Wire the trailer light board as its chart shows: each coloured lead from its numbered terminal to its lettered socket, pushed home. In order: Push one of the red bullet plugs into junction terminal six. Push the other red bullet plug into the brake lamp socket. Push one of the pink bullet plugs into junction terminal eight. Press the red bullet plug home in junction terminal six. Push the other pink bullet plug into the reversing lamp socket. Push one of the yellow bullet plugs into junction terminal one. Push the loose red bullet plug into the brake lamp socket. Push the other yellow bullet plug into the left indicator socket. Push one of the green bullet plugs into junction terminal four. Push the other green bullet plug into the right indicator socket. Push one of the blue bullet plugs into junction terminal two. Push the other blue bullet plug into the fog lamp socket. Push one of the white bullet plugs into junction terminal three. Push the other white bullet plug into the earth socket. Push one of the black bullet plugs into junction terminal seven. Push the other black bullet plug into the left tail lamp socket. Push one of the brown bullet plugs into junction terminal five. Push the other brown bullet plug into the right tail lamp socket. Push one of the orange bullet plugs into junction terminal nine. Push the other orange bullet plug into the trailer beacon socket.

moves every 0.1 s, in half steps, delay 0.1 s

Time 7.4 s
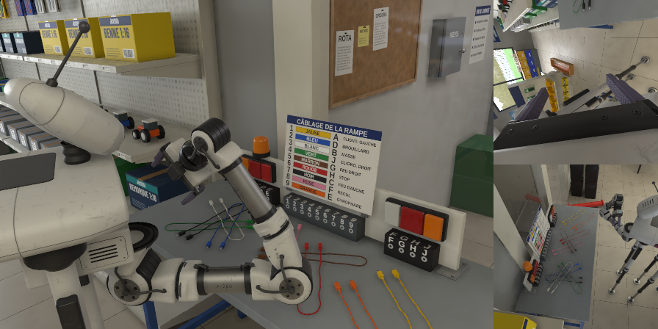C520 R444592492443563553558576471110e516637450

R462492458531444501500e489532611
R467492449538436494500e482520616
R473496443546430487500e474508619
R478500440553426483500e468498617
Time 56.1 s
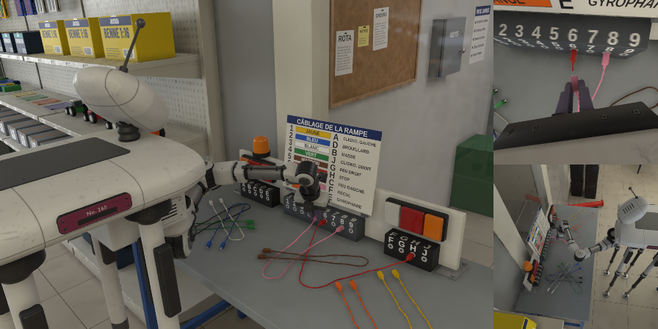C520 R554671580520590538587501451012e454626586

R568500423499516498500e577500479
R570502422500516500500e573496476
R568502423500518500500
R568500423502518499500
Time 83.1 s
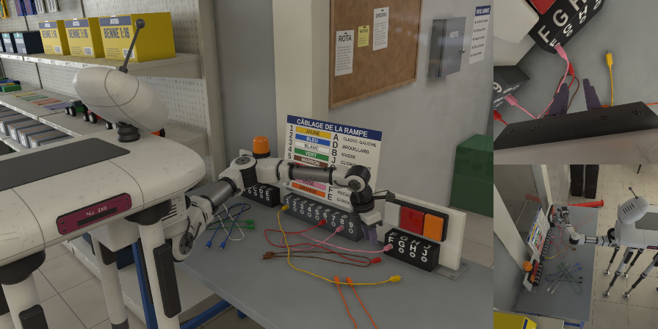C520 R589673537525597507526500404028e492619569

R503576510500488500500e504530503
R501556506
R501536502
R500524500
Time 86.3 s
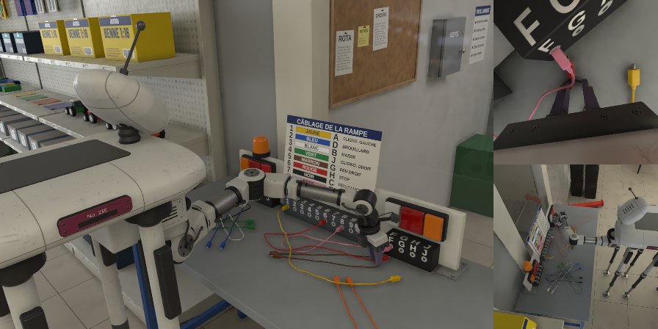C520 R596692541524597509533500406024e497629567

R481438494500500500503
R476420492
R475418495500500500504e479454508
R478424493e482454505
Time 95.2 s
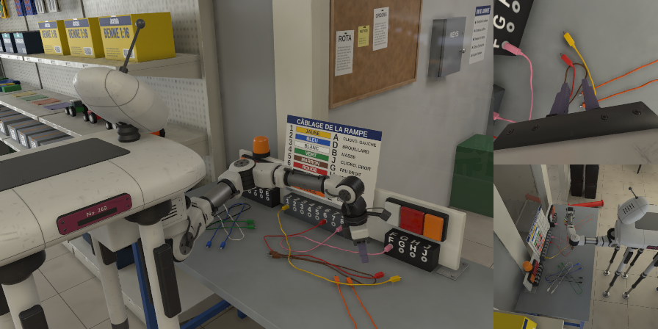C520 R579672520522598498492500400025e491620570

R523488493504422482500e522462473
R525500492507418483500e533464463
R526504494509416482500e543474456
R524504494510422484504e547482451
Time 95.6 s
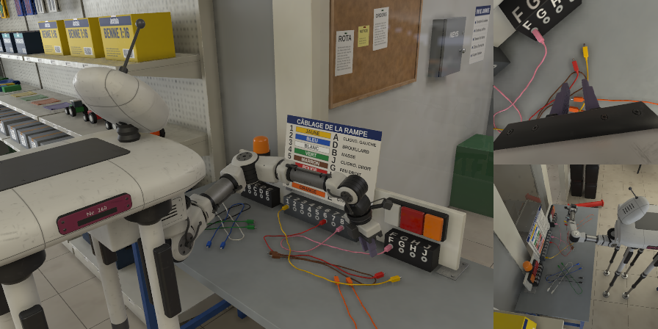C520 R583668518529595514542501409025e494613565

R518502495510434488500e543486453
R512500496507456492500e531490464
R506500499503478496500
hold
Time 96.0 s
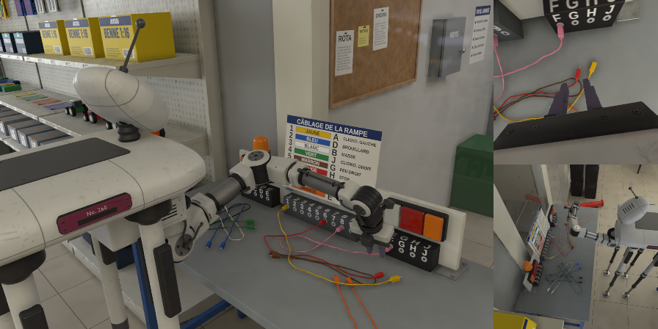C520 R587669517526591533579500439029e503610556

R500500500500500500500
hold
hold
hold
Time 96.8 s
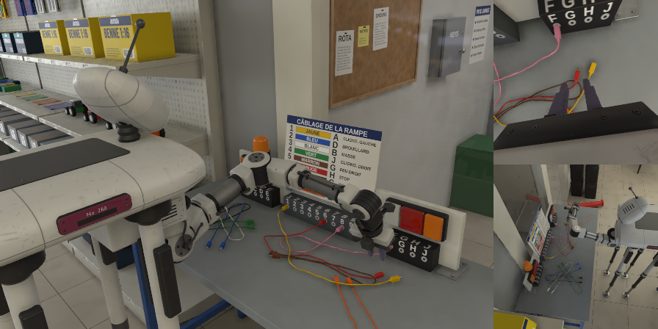C520 R588673518530591530571500430029e502613559

R512560510498548501500e479534529
R511556508500536500500e486532521
R507546505500520500500e495530512
R504532503500508500500e498518505
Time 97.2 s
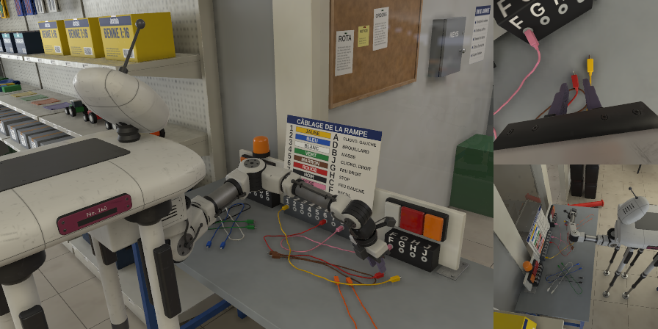C520 R591685521538591518544500410029e497620565

R501522502
R501520502
R501518502
R502518499500500500472
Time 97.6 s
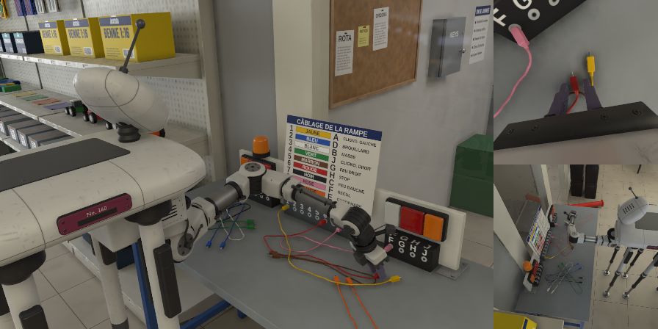C520 R591691521539591517540500409029e498624566

hold
hold
R500506500
hold
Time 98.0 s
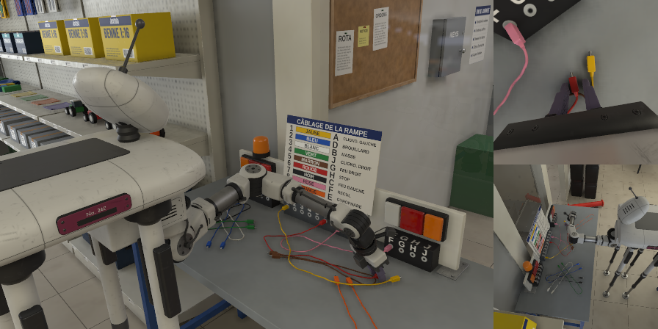C520 R592692521539591517540500408020e498625566

hold
hold
hold
R500472504
R500438504e493464499
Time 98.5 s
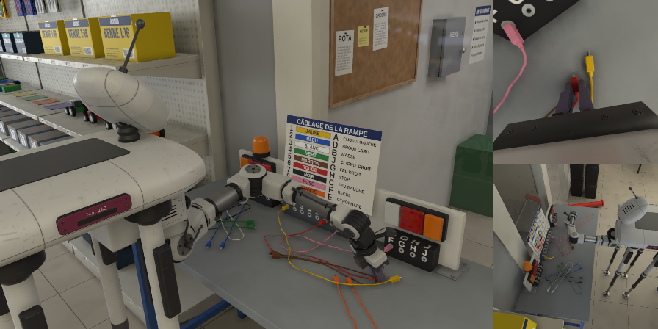C520 R592692521539591516540499408012e498625566

R503408501e493448495
R507404501500494500500e499452489
R534418501502480499500e524462468
R561444500501464497500e551476445
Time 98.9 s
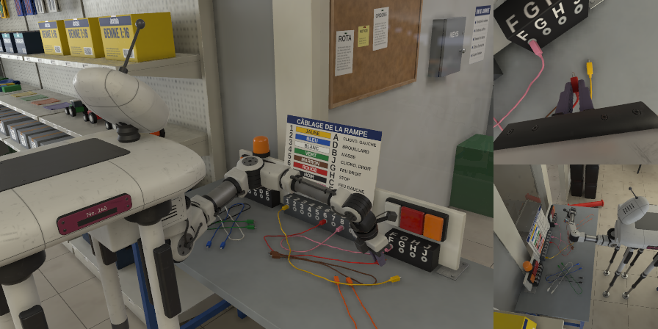C520 R592677521539591518541500409012e497617565

R577486506503460496500e563498434
R576522513503464496500e560520438
R563548522504476498500e546534454
R547556526502488499500e528538475
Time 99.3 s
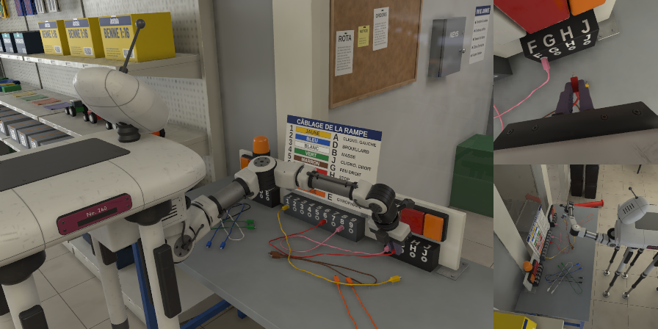C520 R605672522534590527562500422012e508615553

R532554524e516532487
R523546520
R514528513
hold
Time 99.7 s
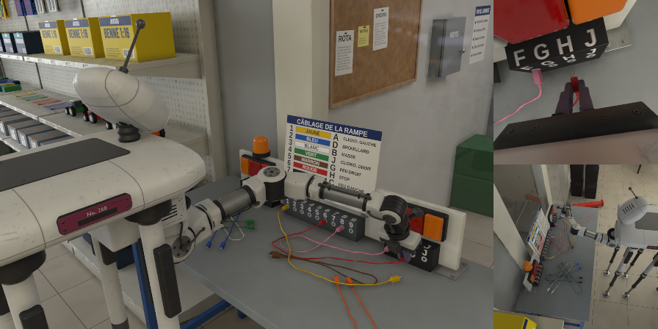C520 R613682527532590529567500425012e513622549

hold
hold
hold
R507502505501498497500
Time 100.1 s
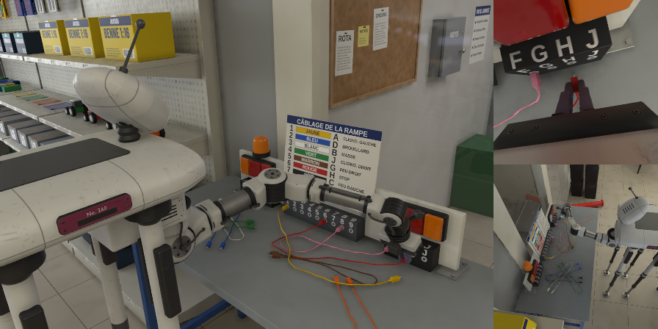C520 R614684528533590530567500425012e513623549

R513504509
R516504510
R513502509
R512498510
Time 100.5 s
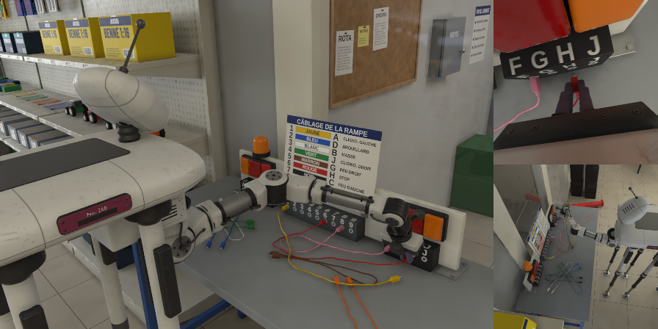C520 R616684530533589530567500426012e514624548

R512498510
R512500510
R513500512
R516500514
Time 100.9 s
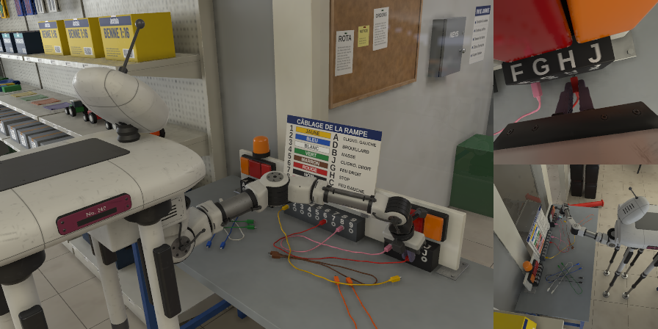C520 R618684531533590530567500426012e515625547

R516502514
hold
R509502509
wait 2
R505502504
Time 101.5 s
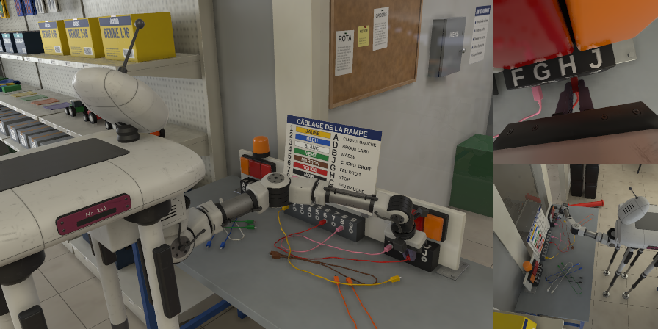C520 R619684532532590530567500426012e515626546

R500500500
R497500499
hold
hold
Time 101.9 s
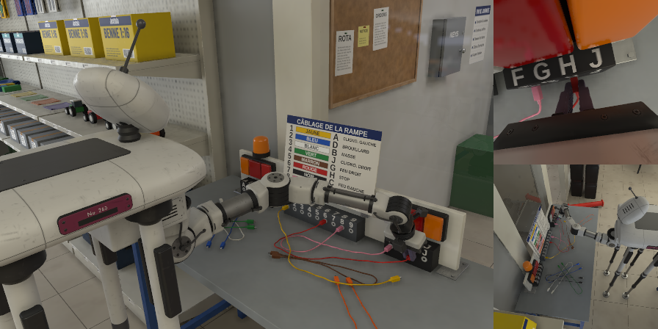C520 R619684532534589530567500426012e515625547

R500500500500500500512
hold
hold
hold
R496496497
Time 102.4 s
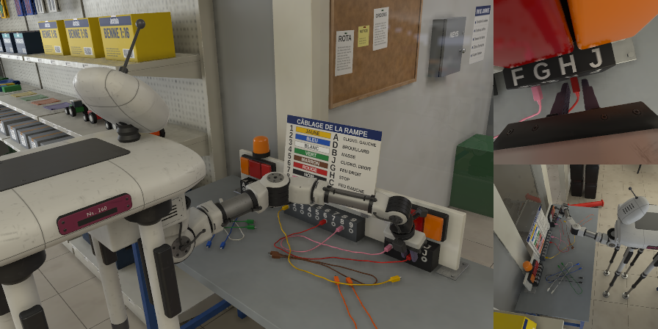C520 R619684532534589530567499426024e515626547

R488472490e496474502
R477444480
R465420471500502500500
R453420461501510502503
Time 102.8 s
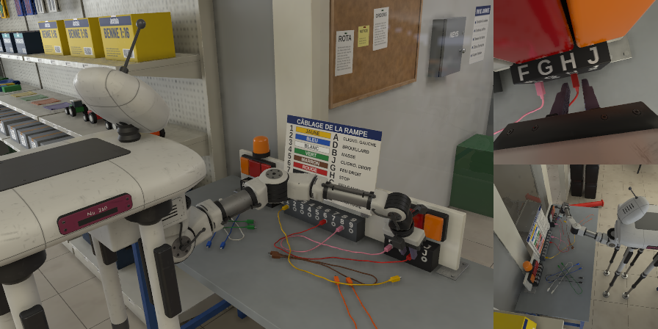C520 R617679530534589530567500426024e513621547

R437446451499534503500e456460542
R421478442497556504504e443474560
R419500447496562505500e442492563
R433508453496554506500
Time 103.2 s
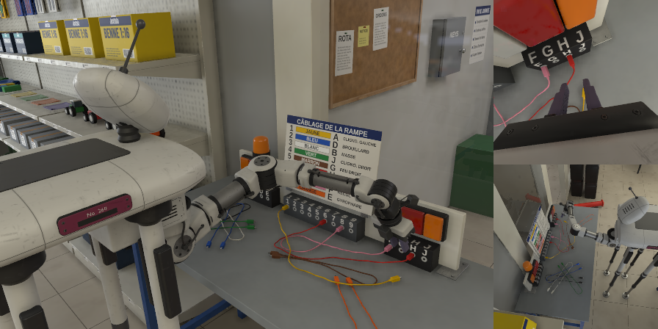C520 R604667520539589523550500413028e505613556

R461508473497534504500
R485506488
hold
hold
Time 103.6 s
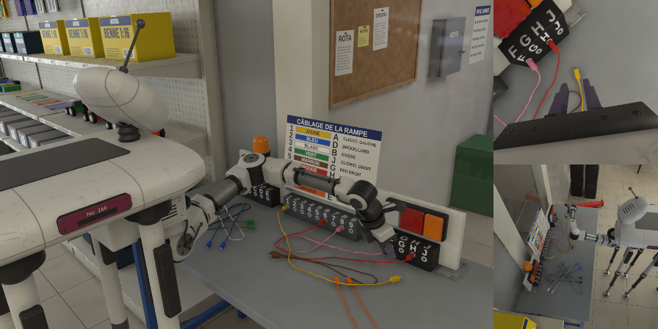C520 R595668514541590511526500403028e499614562

hold
R507524501
R515548503
R520568503501498502500e515534495
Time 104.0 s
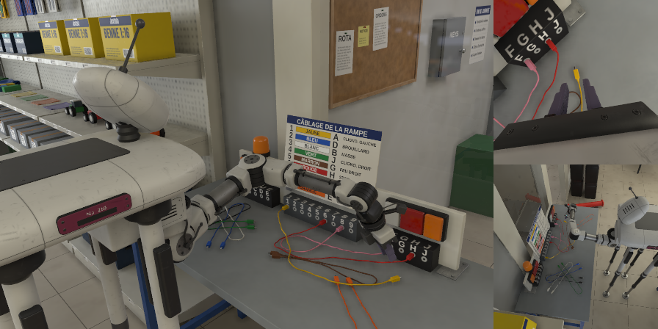C520 R596671514541591511526500404028e499615562

R520572503e516530492
R517566503e514530493
R515558503e512528494
R510546502
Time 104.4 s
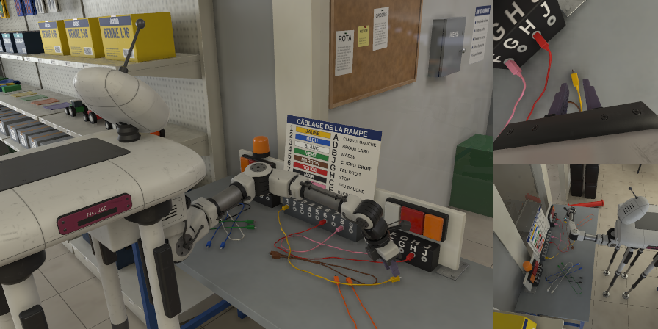C520 R600685515540591512527500404028e503622561

R505538502
R503526501
R503516501
R500508500
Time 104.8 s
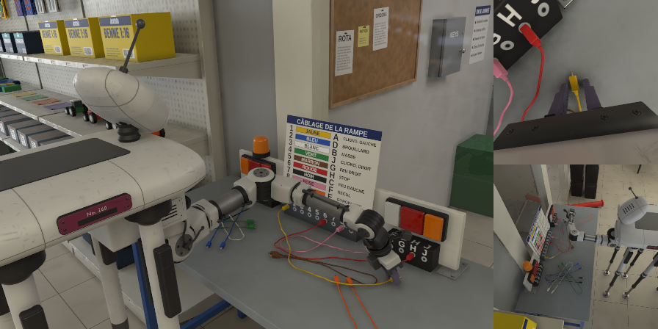C520 R601692515540591512527500404028e504626560

hold
hold
R500504500500500500472
hold
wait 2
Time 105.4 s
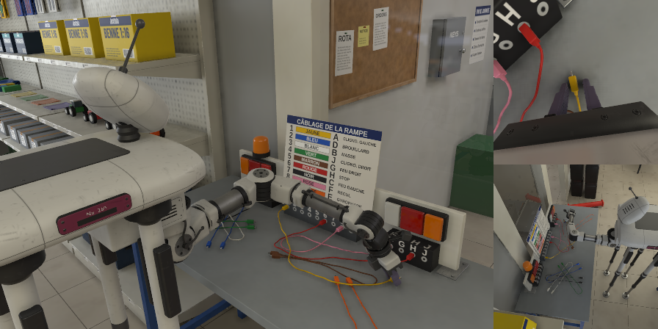C520 R601692515541591511527500404028e504627560

hold
hold
hold
hold
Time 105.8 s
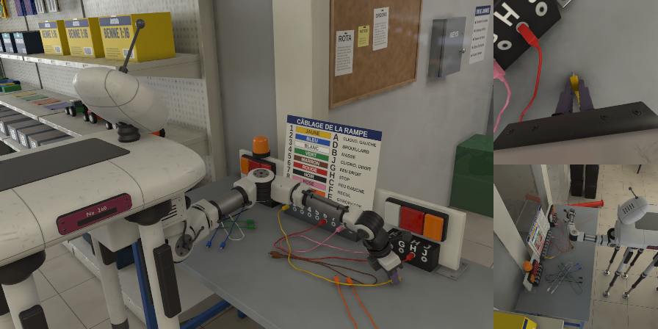C520 R601692515541591511527499404012e504627560

hold
R500470504
R500434504e496462497
R501404502e494448496
R496398505500498500500e490450498
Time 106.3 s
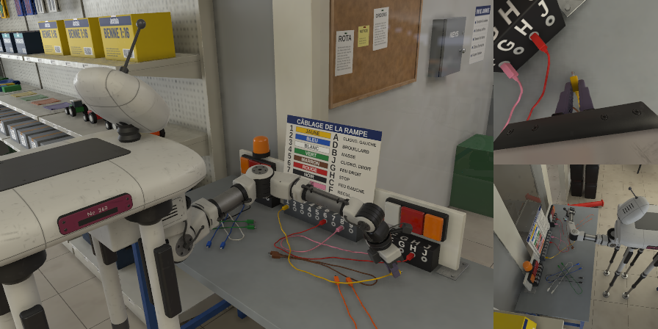C520 R601684516541591511527500404012e503624560

R482410522500496500500e473456514
R463430546500496500500e456460529
R446460566500494500500
R436484577500494500500
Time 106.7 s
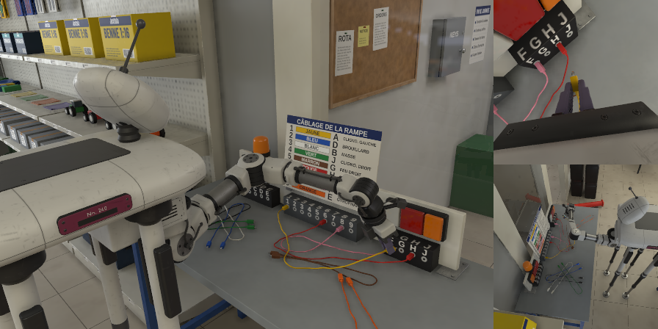C520 R596667522541591513529500404012e498614563

R432500582500494500500e419498557
R432502582500492500500e416496552
R431500580500492500500e417496544
R432500582500492500500e414496539
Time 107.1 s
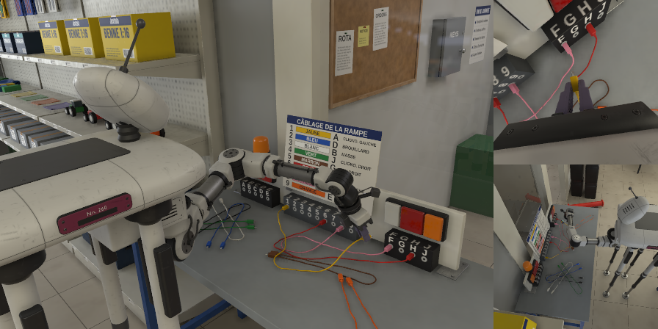C520 R582666538541590515534500406012e482613574

R432502582498494501500e413498536
R432500582499494503500
R432500582501492502500
R432500582500492500500e413508522
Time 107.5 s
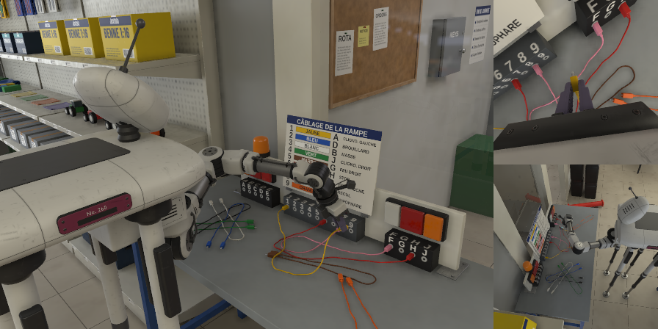C520 R568666555539590516538500408012e464613581

R432502582500494500500e410504517
R430500583500494500500e412504511
R431500580500492500500e414506508
R431500580500492500500e417510504
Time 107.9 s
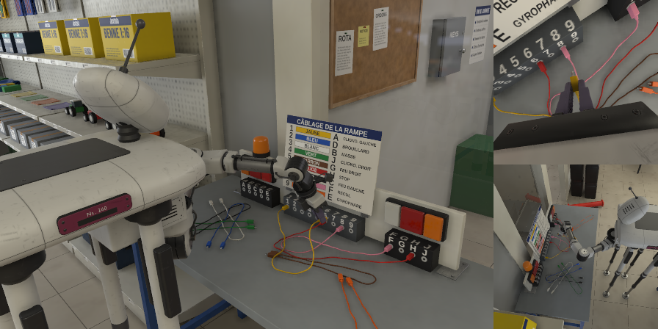C520 R552667573539590519544500410012e441614585

R432500582500492500500e420512501
R432500582500494500500e424510496
R432500582500494500500e427508492
R432500582500492500500e430510491
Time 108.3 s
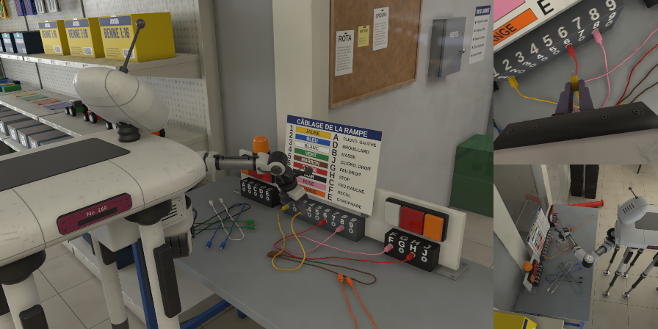C520 R540667588538590520547500412012e429616585

R430500583500492500500e434514489
R432502582501492502500e443514489
R432502582501494502500e442516487
R432500582500494500500e448512486
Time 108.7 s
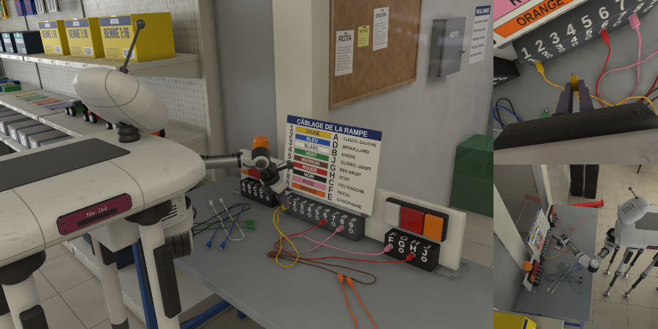C520 R526667605537590522552500415012e415619582

R432500582502492499500e450512485
R432500582502492499500e457512486
R432502582500492500500e461512486
R432500582500492500500e470514489
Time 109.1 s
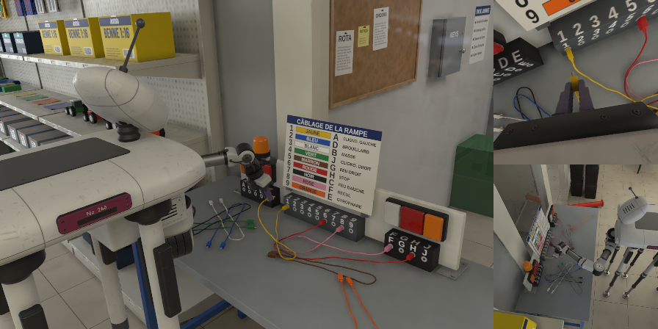C520 R512667621536590525556500417012e405622580

R432500582500492500500e475512490
R431500580500492500500e478510491
R431500580500494500500e483510493
R430500583503494501500e486510494
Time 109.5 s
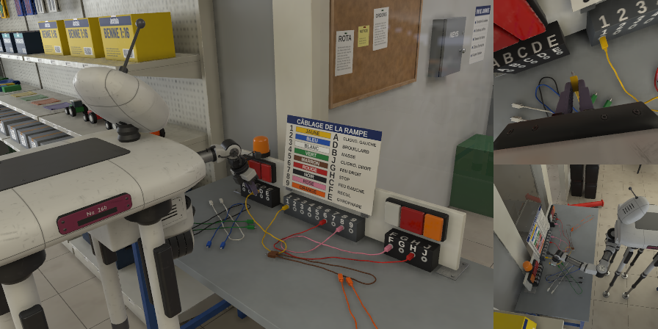C520 R498667638535590526560499420012e400624577

R431500585503492501500e492512497
R432500582500492500500e497506499
R434502581500492500500
R436508582501492502500
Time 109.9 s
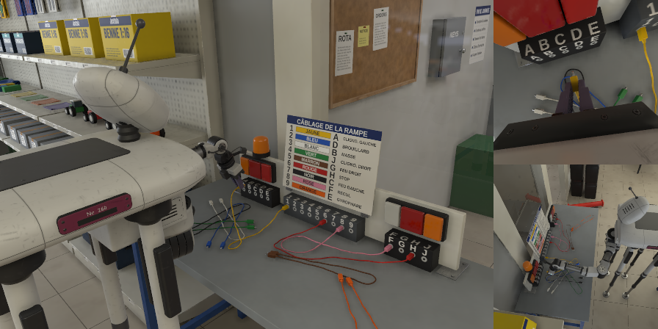C520 R483667655534590528564499423012e398626577

R452524578
R471544571500496500500
R497558555502496499500e537524519
R514562540
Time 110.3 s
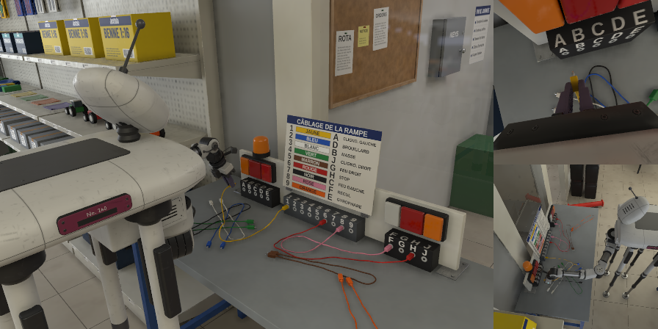C520 R475673670533590529567499426012e402631579

R523556527
R521550519
R514530511
hold
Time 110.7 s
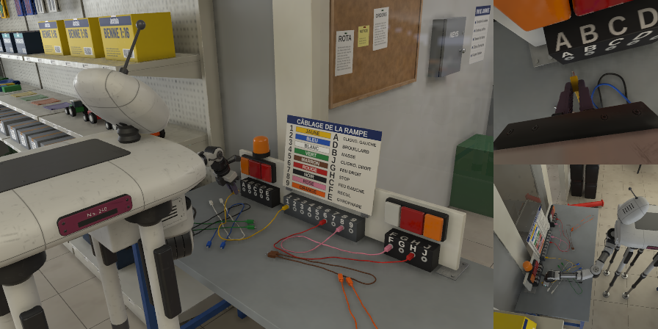C520 R478684675533590530567500426012e409636582

hold
hold
hold
R505498511
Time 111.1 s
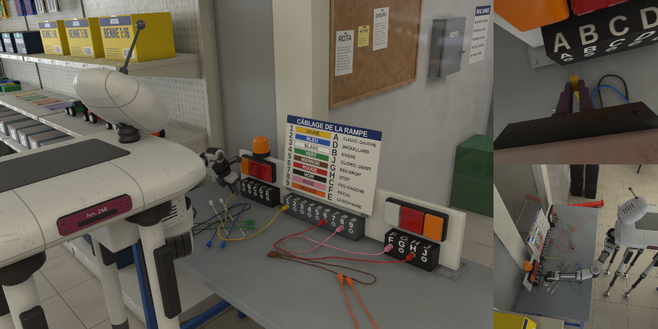C520 R479684675533590530567500426012e410637582

R512494519
R514496520
R514498513
R512498510
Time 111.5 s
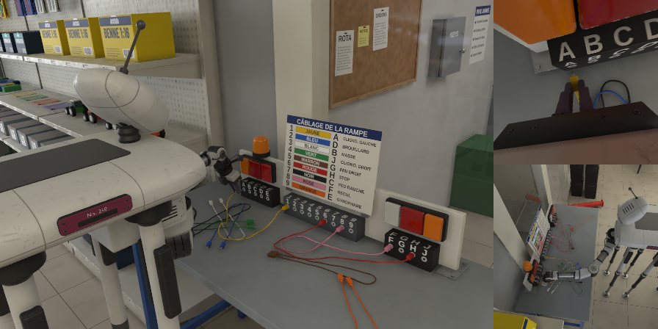C520 R481683679533590530567500426012e414637584

R511498508
R512500510
R512500510
R514498513
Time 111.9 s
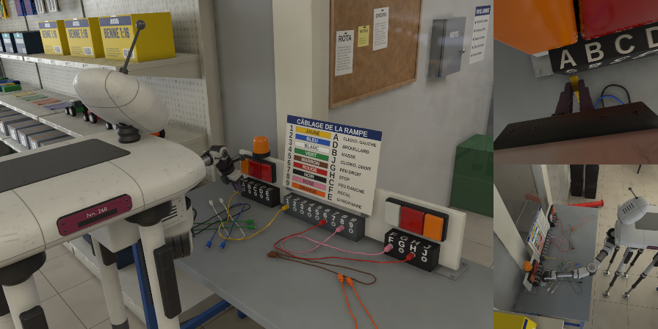C520 R483683680533590529567500426012e419637585

R514498513502500499500
R511498512
hold
hold
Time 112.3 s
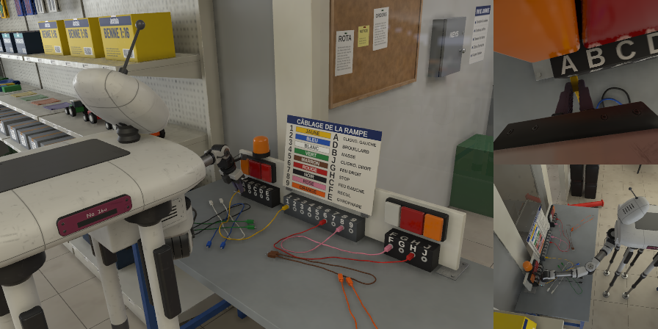C520 R484683681532590528567499426012e421637586

R505498506
hold
R501500502
R497500499
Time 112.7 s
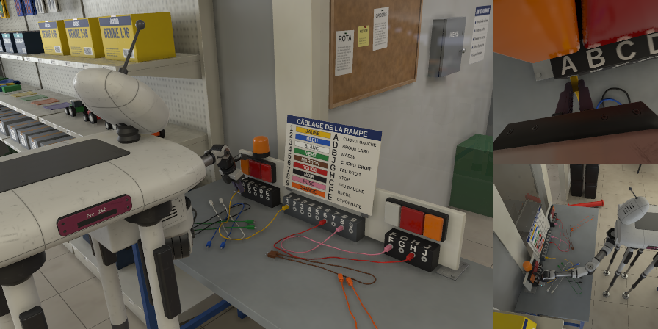C520 R484683681532590529567500426012e421637586

R497500499502500499500
hold
hold
R499500498500500500512
hold
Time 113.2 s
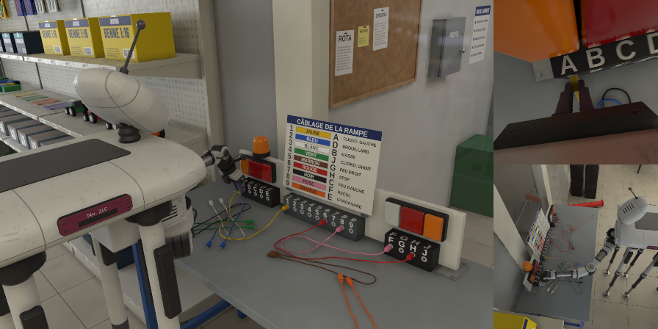C520 R484683681533590530567500426012e420637585

hold
hold
hold
hold
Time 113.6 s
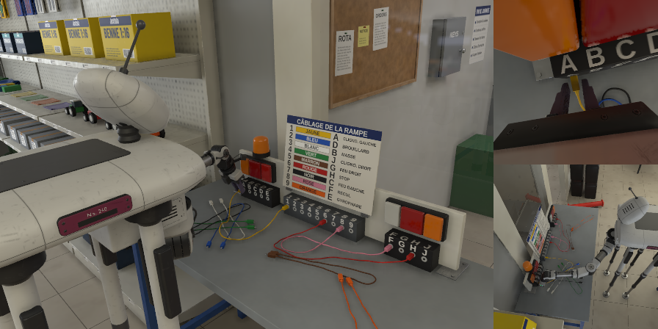C520 R484683681533590530567500426024e420637585

R493484495
R481454485e472466494
R470422472
R465406462500502500500
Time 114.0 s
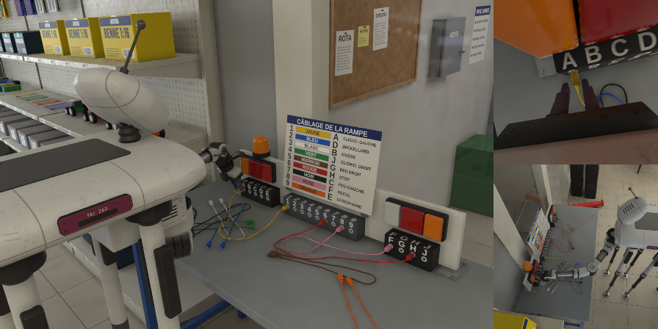C520 R482678679533590530567500426024e417634585

R474422439498514501500
R490454411498530501500
R507486386498546501500e428500469
R517502375497554499500e436514472
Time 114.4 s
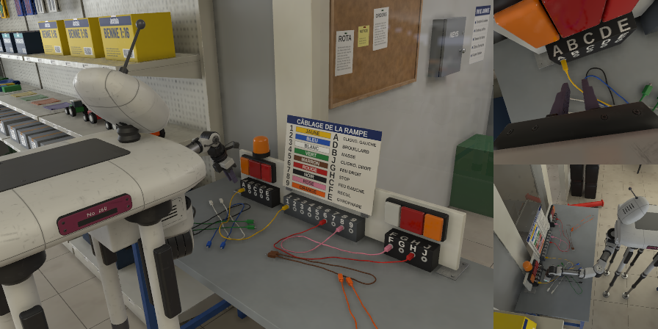C520 R478664665536590525557501418024e404628580

R521508368497556499503e443518471
R523512365497558499500e454522476
R525512359498560501500e462526479
R524510358498562501500e468524481
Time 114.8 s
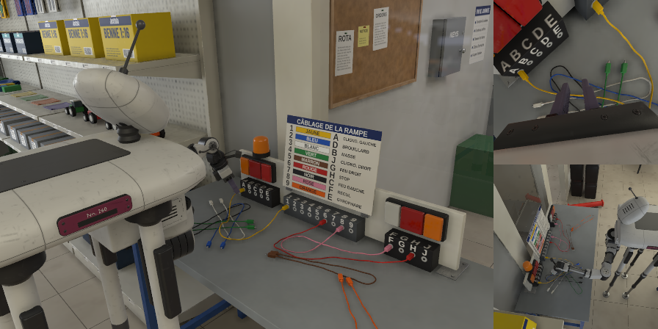C520 R482666635542590508516501401027e390632572

R522512367498558501500e477522485
R518510390497548499500e487520491
R514506426497534499500e494514496
R507502465
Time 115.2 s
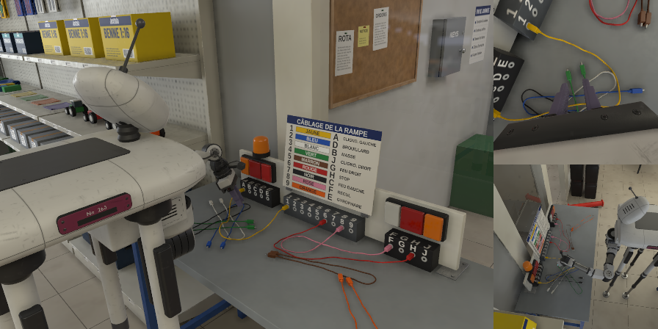C520 R486668614542591494485501401027e386635570

R502502490498506501500
hold
hold
hold
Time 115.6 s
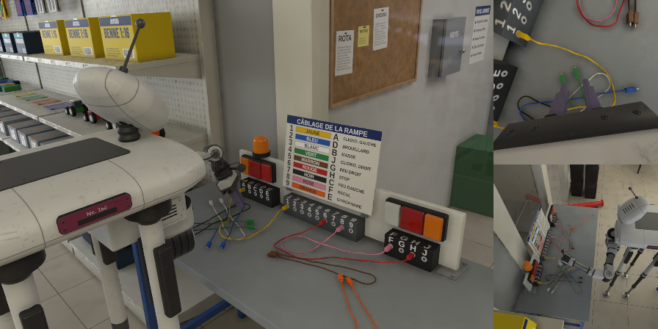C520 R486668611541591492480500402027e386635570

R510524497500496500500
R518550495500492500500
R521568494500492500500
R521570494500492500500e503526501
